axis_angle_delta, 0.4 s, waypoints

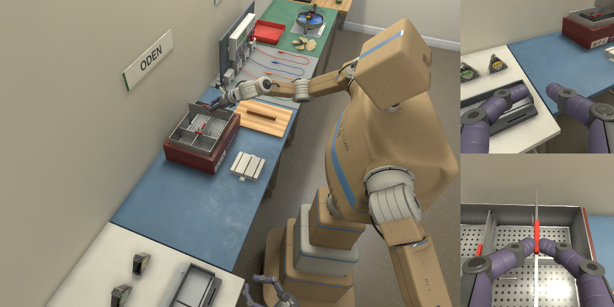R 607 -335 213, 74 -22 -64, -27 -96 1, 0, tips 0 -9 144, 0 7 145. L 340 430 259, 72 -60 -34, -64 -77 0, 18, tips 0 18 146, 0 -17 146. Base. Camera 367 724 1150, 9 -64 -76, -99 -14 1

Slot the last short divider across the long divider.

right position: 0.2 0.0 -0.9; rotation: 0.95 0.30 -0.02 0.5; thumb: 0.0 2.4 -1.5; index: 0.0 -3.6 -2.6
left position: 0.0 0.0 0.0; rotation: 0.74 0.67 -0.03 0.1; gripper: 1.7; index: 0.0 0.0 -0.1
base: 0.0 0.0 0.0
